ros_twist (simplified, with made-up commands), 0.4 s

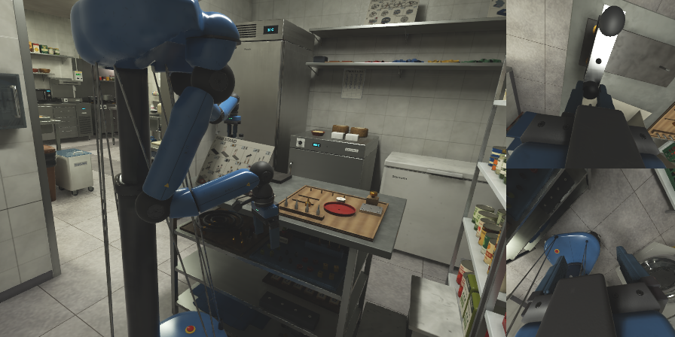R 268 -215 919, 15 0 -99, 8 -100 1, 94. L 462 736 1101, 1 0 -100, 65 -76 0, 28. Base. Camera -126 -982 1383, 38 89 -26, 92 -38 5

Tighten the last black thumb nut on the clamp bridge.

right_twist: {linear: {x: 0.000, y: 0.000, z: 0.000}, angular: {x: 0.00, y: 0.00, z: 0.00}}
right_gripper: {position: 0.094}
left_twist: {linear: {x: 0.000, y: 0.000, z: 0.000}, angular: {x: 0.01, y: 0.01, z: -2.08}}
left_gripper: {position: 0.000}
cmd_vel: {linear: {x: 0.000, y: 0.000}, angular: {z: 0.000}}
